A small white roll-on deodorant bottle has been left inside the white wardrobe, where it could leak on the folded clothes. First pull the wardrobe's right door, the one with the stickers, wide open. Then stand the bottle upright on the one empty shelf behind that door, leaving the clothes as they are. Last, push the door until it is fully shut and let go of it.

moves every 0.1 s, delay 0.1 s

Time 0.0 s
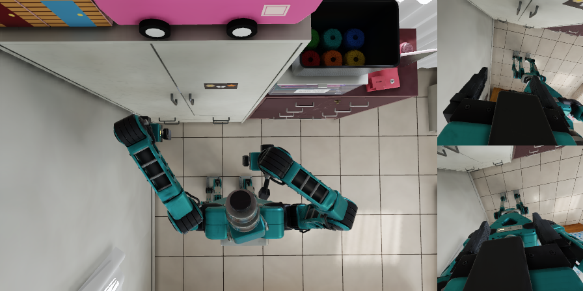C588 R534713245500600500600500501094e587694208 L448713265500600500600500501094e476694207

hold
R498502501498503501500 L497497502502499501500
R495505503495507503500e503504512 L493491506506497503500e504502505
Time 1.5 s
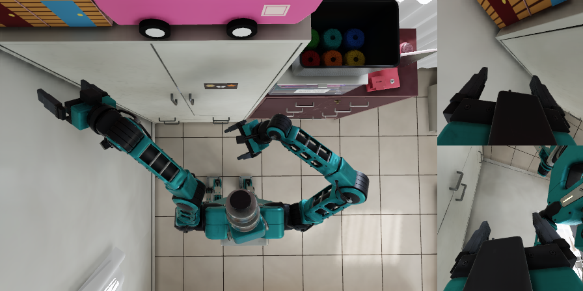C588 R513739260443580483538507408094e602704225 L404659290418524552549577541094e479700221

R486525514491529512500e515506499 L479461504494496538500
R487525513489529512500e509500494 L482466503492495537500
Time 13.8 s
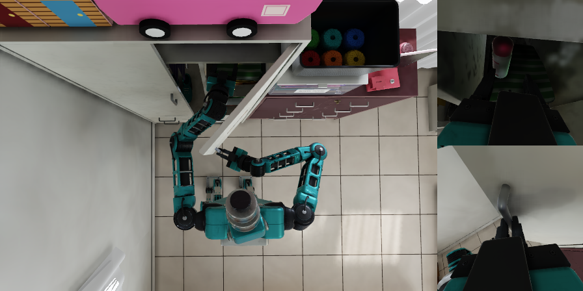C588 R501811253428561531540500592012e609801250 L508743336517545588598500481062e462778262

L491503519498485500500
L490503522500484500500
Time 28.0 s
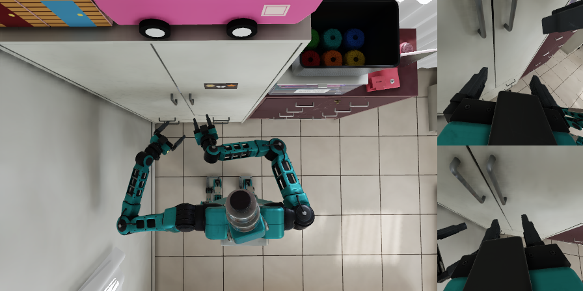C588 R482808290476561575595500530053e564799255 L450825280557550566576500435094e402800172

R512496483500500500532
R506498491
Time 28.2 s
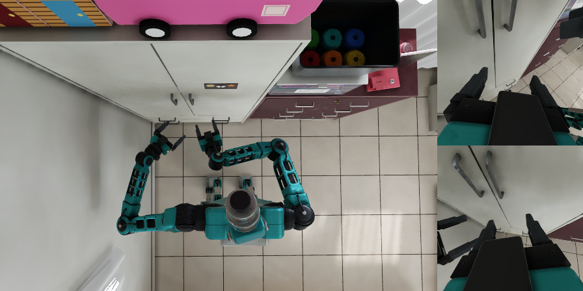C588 R486806284476561575595500531071e566801255 L450825280557550566576500435094e402800172

R502500496
hold
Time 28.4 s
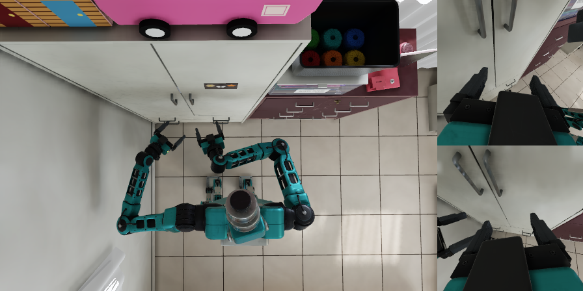C588 R487806281476561575595500531089e567801255 L450825280557550566576500435094e402800172

R500500500
hold
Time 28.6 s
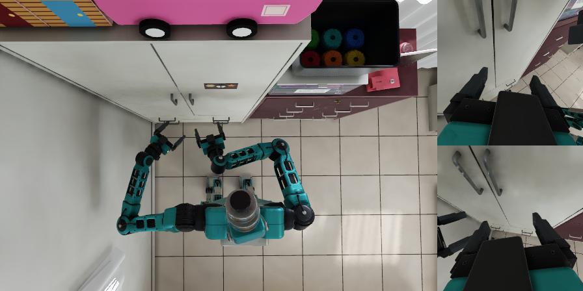C588 R488806281476561575595500531094e567801255 L450825280557550566576500435094e402800172

hold
hold
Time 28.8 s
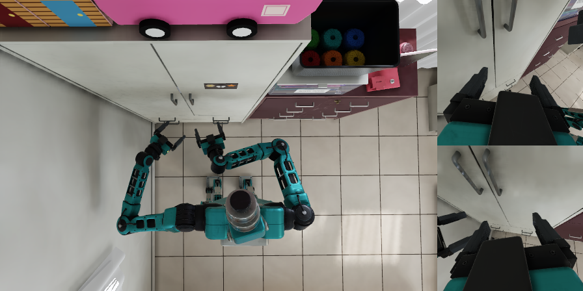C588 R488806281476561575595500531094e567801255 L450825280557550566576500435094e402800172

hold
hold
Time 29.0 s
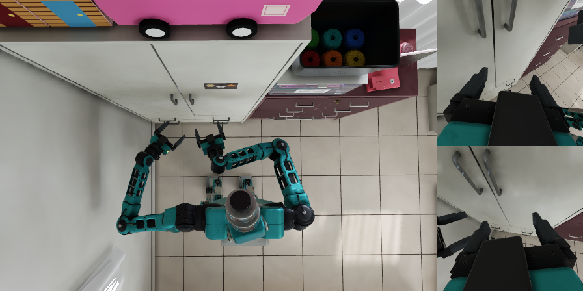C588 R488806281476561575595500531094e567801255 L450825280557550566576500435094e402800172

hold
hold
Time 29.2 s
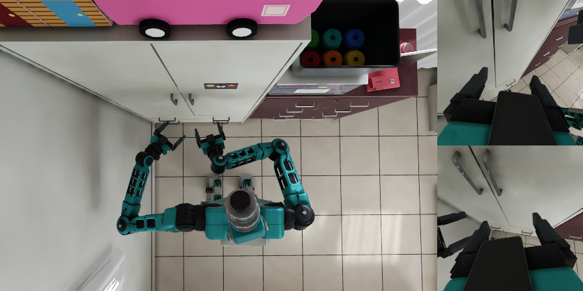C588 R488806281476561575595500531094e567801255 L450825280557550566576500435094e402800172

done
